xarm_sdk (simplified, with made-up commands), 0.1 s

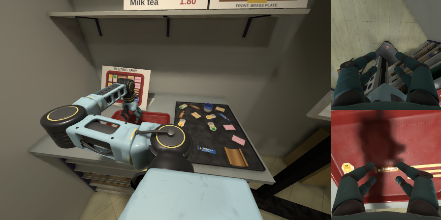R 321 -576 862, 1 -1 -100, -100 9 -1, 46, tips 19 -31 131, 19 31 131, -19 31 131, -19 -31 131. L 265 289 1070, 0 0 -100, 71 -70 0, 40, tips 19 28 131, 19 -28 131, -19 -28 131, -19 28 131. Base. Head -83 37. Camera 63 -86 1315, 10 -79 -60, -99 -12 0
right.set_servo_cartesian([321.3, -575.6, 861.6, -179.3, -0.4, -95.0])
right.set_gripper_position(347)
right.move_thumb(18.5, -31.0, 131.0)
right.move_index(18.6, 30.9, 130.6)
right.move_middle(-18.6, 30.6, 130.8)
right.move_ring(-18.6, -30.8, 131.0)
left.set_servo_cartesian([265.2, 288.8, 1069.9, -179.9, -0.3, 45.6])
left.set_gripper_position(302)
left.move_thumb(18.6, 27.8, 131.3)
left.move_index(18.6, -28.0, 130.9)
left.move_middle(-18.6, -28.0, 130.9)
left.move_ring(-18.6, 28.0, 130.9)
base.move(0.0, 0.0, 0.0)
head.move(-83.1, 36.8)

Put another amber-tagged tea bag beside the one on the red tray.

right.set_servo_cartesian([247.1, -588.7, 861.3, -180.0, -0.1, -98.5])
right.set_gripper_position(350)
right.move_thumb(18.5, -31.2, 131.1)
right.move_index(18.6, 31.2, 130.7)
right.move_middle(-18.6, 31.0, 130.9)
right.move_ring(-18.6, -31.1, 131.0)
left.set_servo_cartesian([265.4, 288.8, 1069.9, -179.9, -0.3, 45.6])
left.set_gripper_position(303)
left.move_thumb(18.6, 28.0, 131.3)
left.move_index(18.6, -28.3, 131.5)
left.move_middle(-18.6, -28.2, 131.5)
left.move_ring(-18.6, 28.2, 131.5)
base.move(0.0, -0.1, 0.0)
